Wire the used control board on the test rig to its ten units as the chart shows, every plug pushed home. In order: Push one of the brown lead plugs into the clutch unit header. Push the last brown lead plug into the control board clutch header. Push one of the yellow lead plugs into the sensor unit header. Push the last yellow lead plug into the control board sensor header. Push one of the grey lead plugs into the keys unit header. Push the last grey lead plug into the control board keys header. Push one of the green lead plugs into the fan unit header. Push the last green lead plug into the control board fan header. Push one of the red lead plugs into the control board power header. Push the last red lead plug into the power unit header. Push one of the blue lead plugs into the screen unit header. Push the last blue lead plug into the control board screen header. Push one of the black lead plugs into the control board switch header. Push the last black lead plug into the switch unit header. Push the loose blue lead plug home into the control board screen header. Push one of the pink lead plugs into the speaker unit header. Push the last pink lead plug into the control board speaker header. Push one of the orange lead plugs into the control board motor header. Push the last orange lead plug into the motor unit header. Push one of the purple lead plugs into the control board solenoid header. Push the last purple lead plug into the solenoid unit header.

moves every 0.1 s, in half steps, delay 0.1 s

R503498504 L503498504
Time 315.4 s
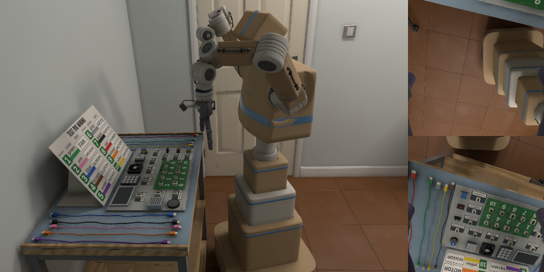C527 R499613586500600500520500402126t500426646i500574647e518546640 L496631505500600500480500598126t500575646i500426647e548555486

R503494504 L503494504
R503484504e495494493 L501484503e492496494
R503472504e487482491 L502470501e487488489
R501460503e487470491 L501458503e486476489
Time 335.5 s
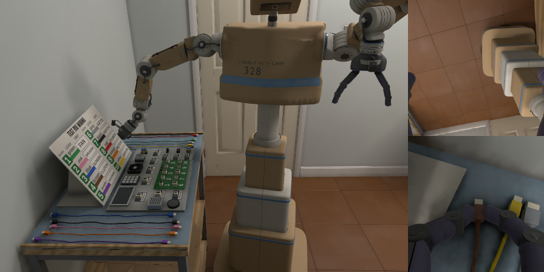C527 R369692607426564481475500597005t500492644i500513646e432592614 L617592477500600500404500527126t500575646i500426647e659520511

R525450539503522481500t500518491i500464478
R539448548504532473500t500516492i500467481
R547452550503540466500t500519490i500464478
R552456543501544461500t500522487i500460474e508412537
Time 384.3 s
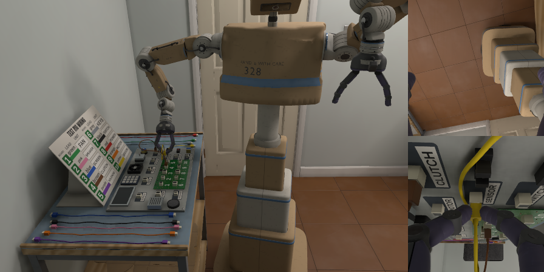C527 R445687580497575433600499493005t500489645i500510646e431584620 L617592477500600500404500527126t500575646i500426647e659520511

hold
hold
hold
hold
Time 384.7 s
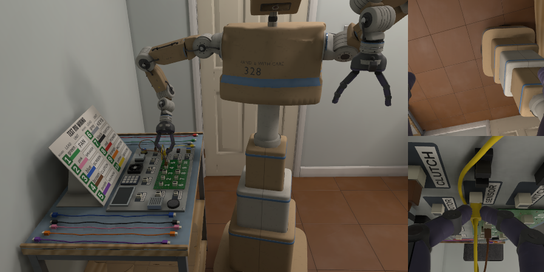C527 R445687580497575433600499493005t500489645i500510646e431584620 L617592477500600500404500527126t500575646i500426647e659520511

hold
hold
hold
hold
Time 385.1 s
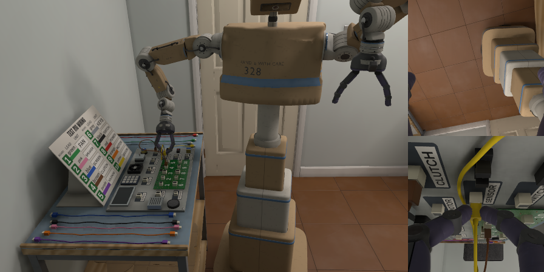C527 R445687580497575433600499493005t500489645i500510646e431584620 L617592477500600500404500527126t500575646i500426647e659520511

hold
hold
hold
hold
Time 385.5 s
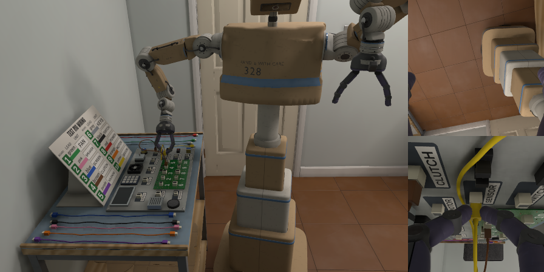C527 R445687580497575433600499493005t500489645i500510646e431584620 L617592477500600500404500527126t500575646i500426647e659520511

hold
hold
hold
hold
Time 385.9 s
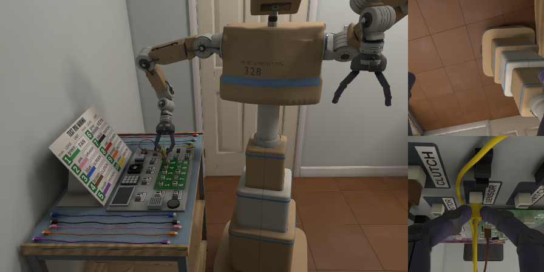C527 R445687580497575433600499493005t500489645i500510646e431584620 L617592477500600500404500527126t500575646i500426647e659520511

hold
hold
hold
hold
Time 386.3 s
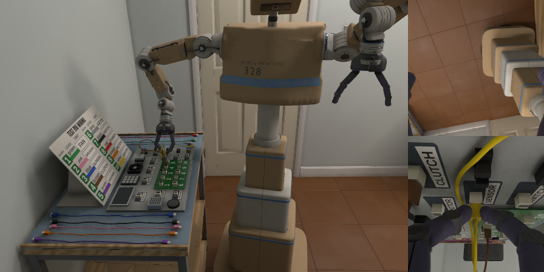C527 R445687580497575433600499493005t500489645i500510646e431584620 L617592477500600500404500527126t500575646i500426647e659520511

hold
hold
hold
hold
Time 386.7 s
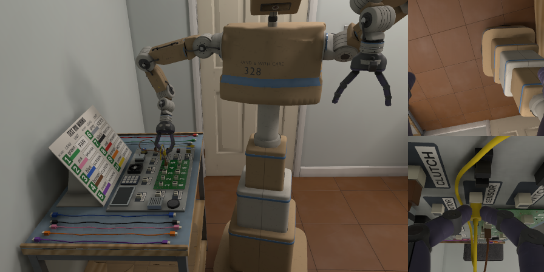C527 R445687580497575433600499493005t500489645i500510646e431584620 L617592477500600500404500527126t500575646i500426647e659520511

hold
hold
hold
hold
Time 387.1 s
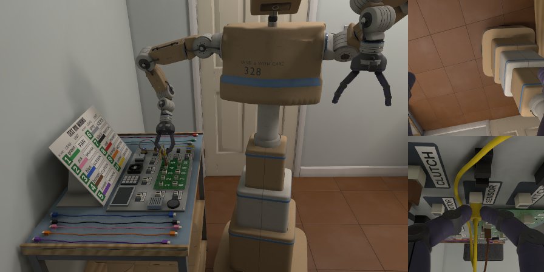C527 R445687580497575433600499493005t500489645i500510646e431584620 L617592477500600500404500527126t500575646i500426647e659520511

hold
hold
hold
hold
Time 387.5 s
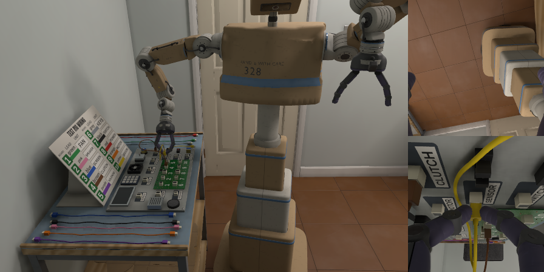C527 R445687580497575433600499493005t500489645i500510646e431584620 L617592477500600500404500527126t500575646i500426647e659520511

hold
hold
hold
hold
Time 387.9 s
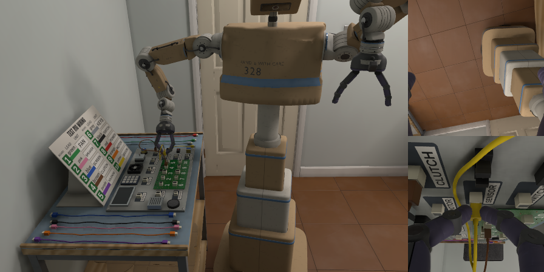C527 R445687580497575433600499493005t500489645i500510646e431584620 L617592477500600500404500527126t500575646i500426647e659520511

hold
hold
hold
hold
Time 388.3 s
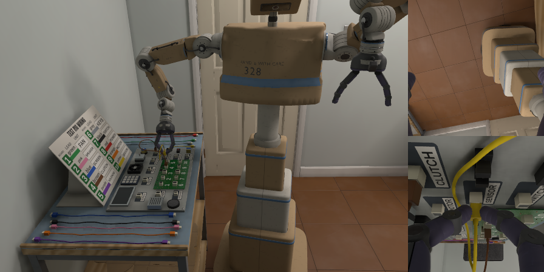C527 R445687580497575433600499493005t500489645i500510646e431584620 L617592477500600500404500527126t500575646i500426647e659520511

hold
hold
hold
hold
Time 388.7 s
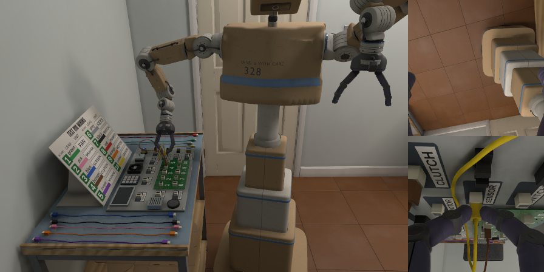C527 R445687580497575433600499493005t500489645i500510646e431584620 L617592477500600500404500527126t500575646i500426647e659520511

hold
hold
hold
hold
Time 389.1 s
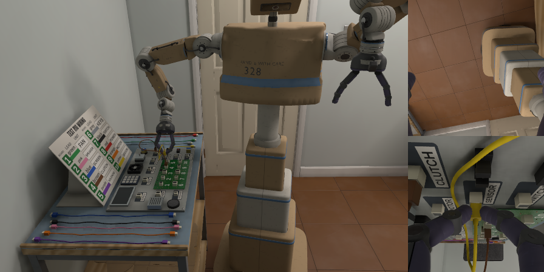C527 R445687580497575433600499493005t500489645i500510646e431584620 L617592477500600500404500527126t500575646i500426647e659520511

hold
hold
hold
hold
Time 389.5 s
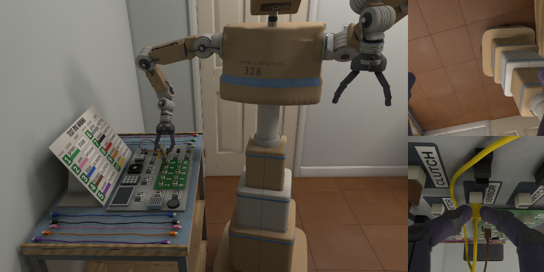C527 R445687580497575433600499493005t500489645i500510646e431584620 L617592477500600500404500527126t500575646i500426647e659520511

hold
hold
R502498501
hold
hold
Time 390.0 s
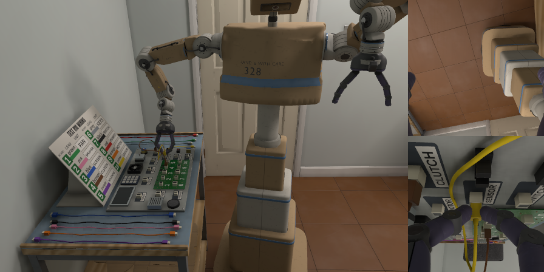C527 R445687580497575433600498493005t500489645i500510646e431584620 L617592477500600500404500527126t500575646i500426647e659520511

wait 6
Rt500528483i500461473
Rt500514492i500478488
Rt500498499i500500498
Rt500492501i500508501
Rt500492501i500509501
Rt500492501i500509501
Ri500504501
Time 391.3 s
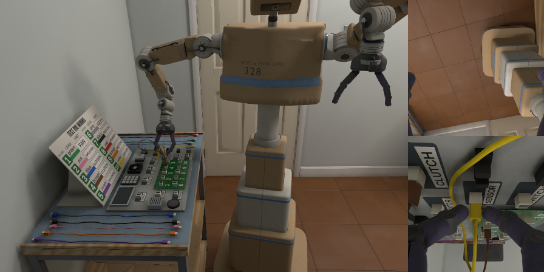C527 R445687580497575434600498493016t500483646i500516646e431584620 L617592477500600500404500527126t500575646i500426647e659520511

Ri500501500
R502488510i500499500
R503474521
R499452533503500499500t500501500
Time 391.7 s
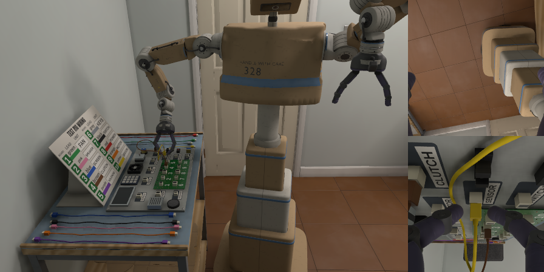C527 R445686580497575434600498493025t500478646i500520647e431584620 L617592477500600500404500527126t500575646i500426647e659520511

R493434537507500499500
R483416530519500498500t500502500
R473402518537500493500
R470400507552498490500t500501500
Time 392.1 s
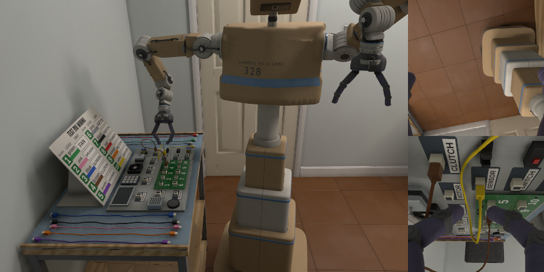C527 R443674587497579439600498493023t500479646i500519646e429568620 L617592478500600500404500527126t500575646i500426647e659520511

R468400507561496490500t500501500
R469418518563494490500e546362424
R466438533563496490500e534408408
R487462540561496490500e521452403
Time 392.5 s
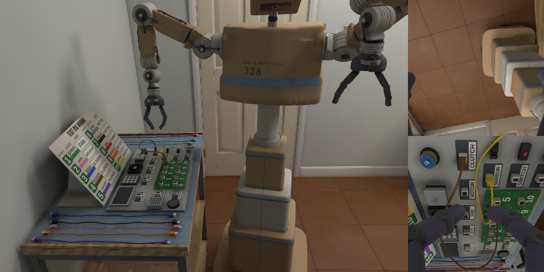C527 R435654591504598479600495493022t500481646i500519646e439528607 L617592477500600500404500527126t500575646i500426647e659520511

R523480540563496489500
R554494531562504488500e496512409
R566498519557516488500e489530423
R564500511549526486500
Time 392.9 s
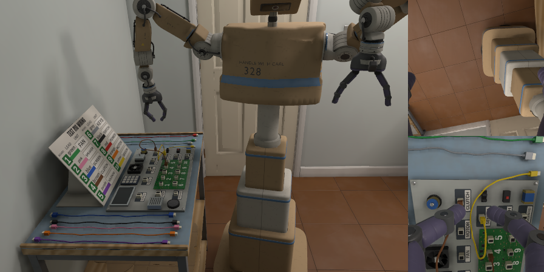C527 R440651599511598517599490491022t500481646i500519646e440526592 L617592477500600500404500527126t500575646i500426647e659520511

R564500509545534484500
R563500508541538484500
R560500509536542482500
R557504510528546478500
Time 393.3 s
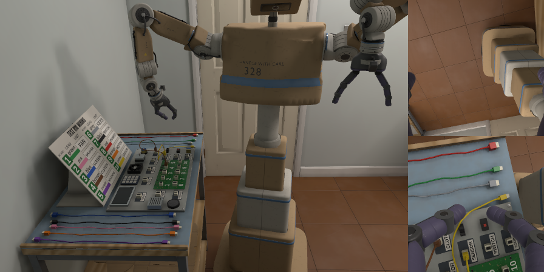C527 R453651601528586544593488465022t500481646i500519646e437535580 L617592477500600500404500527126t500575646i500426647e659520511

R556510512524548478500
R555522511516552481500
R550536511507554486500e469558558
R541550511503560490500e471562577
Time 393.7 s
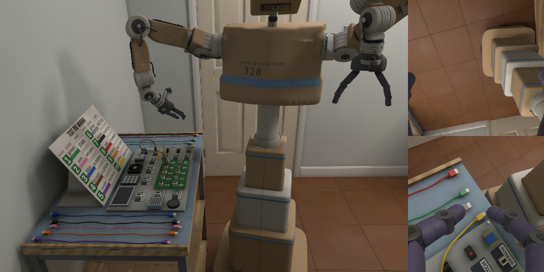C527 R465653603554572544573485434022t500481646i500519646e431545583 L617592477500600500404500527126t500575646i500426647e659520511

R528558511498560495500e478564590
R520570510496562498500e486566593
R516576508496560500500
R514576507495556502500
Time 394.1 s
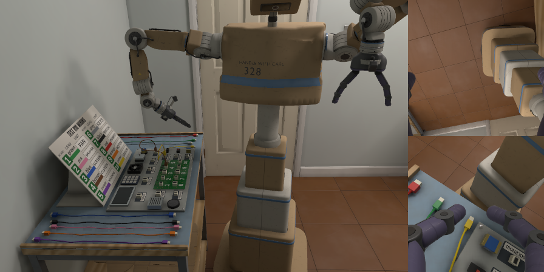C527 R472666604572568516538481409022t500481646i500519646e427559601 L617592477500600500404500527126t500575646i500426647e659520511

R515574505495546502500
R513564504496532503500
R511550501499518502500
R507532499
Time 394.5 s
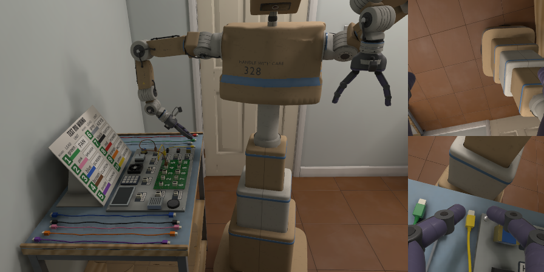C527 R475681604573568490506479402022t500481646i500519646e429574617 L617592477500600500404500527126t500575646i500426647e659520511

hold
R504500502499500502500
hold
hold
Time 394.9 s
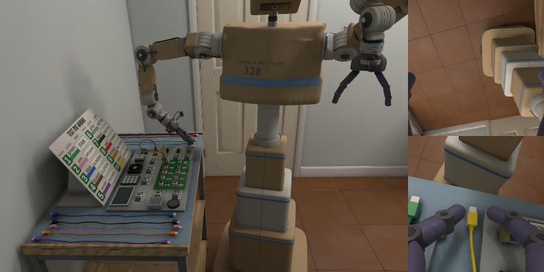C527 R475686604572568488503479402022t500481646i500519646e430579620 L617592477500600500404500527126t500575646i500426647e659520511

hold
hold
R501498503t500501500i500499500
R499504502504500497500t500506498i500491497
R499508502506500496500t500501500i500499500
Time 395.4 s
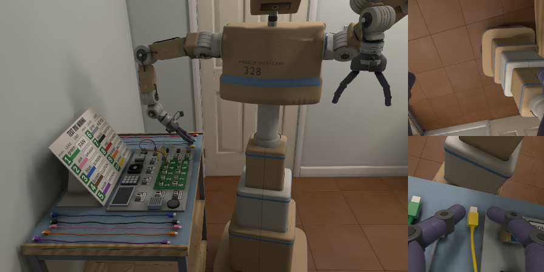C527 R475686604572568488503479402021t500481646i500519646e430579620 L617592477500600500404500527126t500575646i500426647e659520511

R502510501507500495500t500508497i500489496
R501510503507500495500t500498501i500503502
R501510503508500493500
R502508501507500495500i500505502
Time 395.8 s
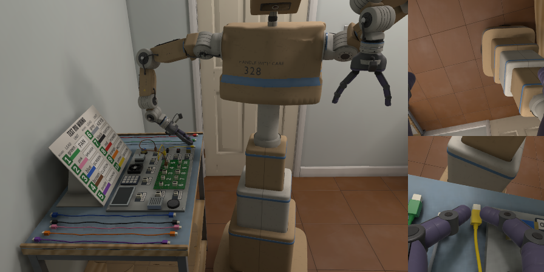C527 R475689605575565491502484401011t500485645i500513645e432585622 L617592477500600500404500527126t500575646i500426647e659520511

R504508500
R504508502503500499500i500501500
R504510502
R502508501
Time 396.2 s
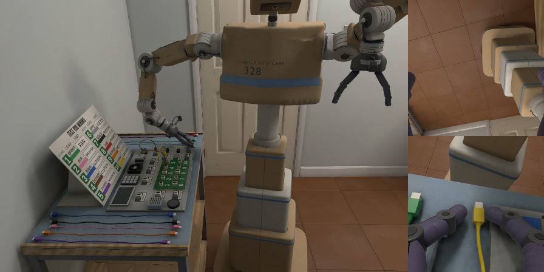C527 R475691605577564493501487401017t500483646i500517647e434590622 L617592477500600500404500527126t500575646i500426647e659520511

R502508501
R502496501
hold
hold
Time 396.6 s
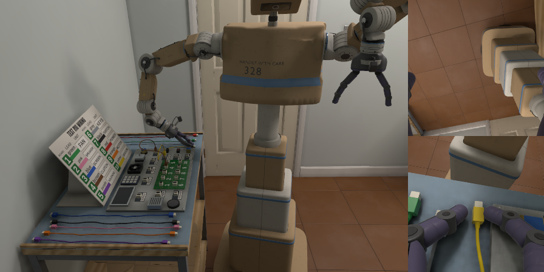C527 R475691605577564493502487401017t500483646i500516646e434591622 L617592477500600500404500527126t500575646i500426647e659520511

hold
hold
hold
R501498512
R501500521
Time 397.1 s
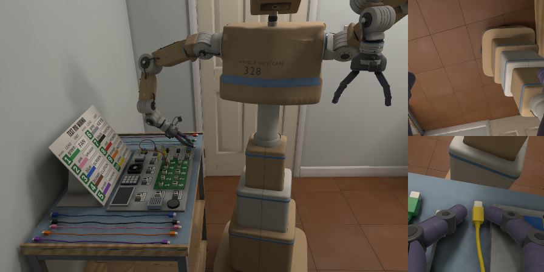C527 R475691605577564493502487401017t500483646i500517646e434591622 L617592477500600500404500527126t500575646i500426647e659520511

R503500526
R503498526
R501496516
R501494503
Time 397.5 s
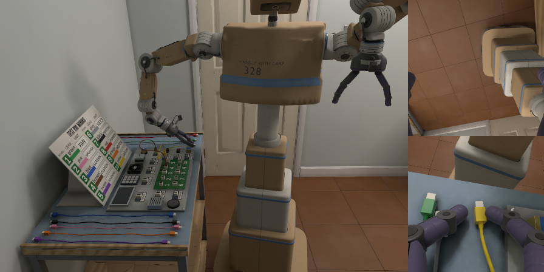C527 R475691609577564493501487401018t500483646i500517647e434590623 L617592477500600500404500527126t500575646i500426647e659520511

hold
hold
hold
hold
R503498499508490502500
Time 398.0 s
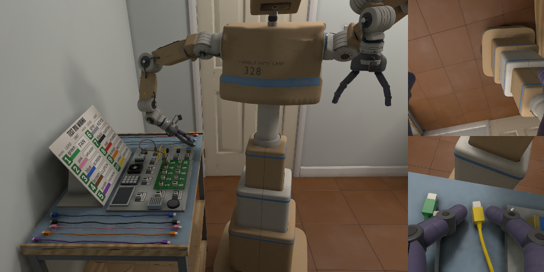C527 R475691609577564493501487401018t500483646i500517647e434589623 L617592477500600500404500527126t500575646i500426647e659520511

R501498494515478501500
R501500489518476500500
R500502491517480502500
R502504496510486503500
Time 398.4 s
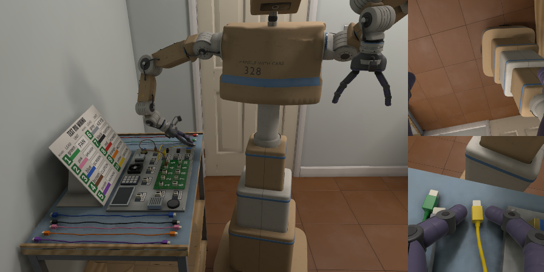C527 R475692608576564506512495401018t500482646i500517647e434593619 L617592477500600500404500527126t500575646i500426647e659520511

R503506499
R504504502
hold
hold
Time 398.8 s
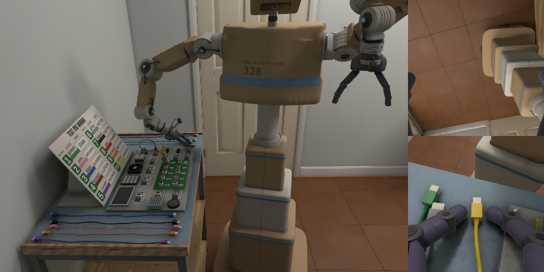C527 R474693608575564514518499402018t500483646i500517647e434596617 L617592477500600500404500527126t500575646i500426647e659520511

R503500499500500500500
hold
hold
Rt500504500i500495500
hold
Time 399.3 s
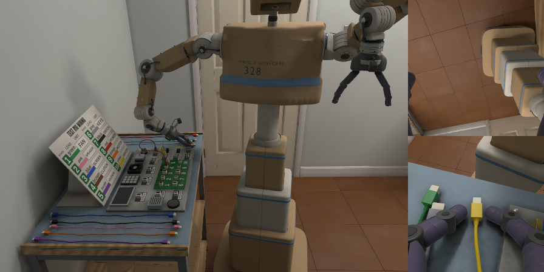C527 R474693608575564514519500402018t500483646i500517647e435597616 L617592477500600500404500527126t500575646i500426647e659520511

Rt500505500i500495500
Rt500505500i500495500
Rt500506500i500495500
Rt500506500i500495500
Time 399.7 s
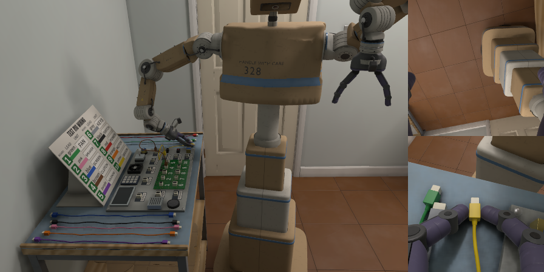C527 R474693608575564515519500402011t500485647i500512647e434597616 L617592477500600500404500527126t500575646i500426647e659520511

Rt500508497i500491496
Rt500520490i500474485
Rt500531481i500461471
Rt500533479i500459469
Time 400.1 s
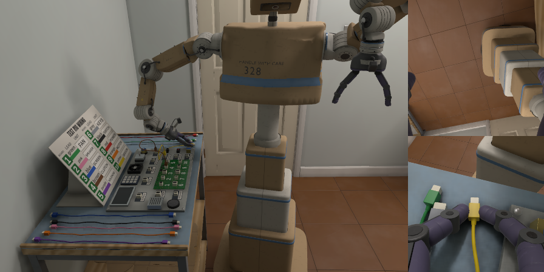C527 R474693608575564515519500402007t500486647i500509646e434597616 L617592477500600500404500527126t500575646i500426647e659520511

Ri500459469
hold
R501496498
R498478499
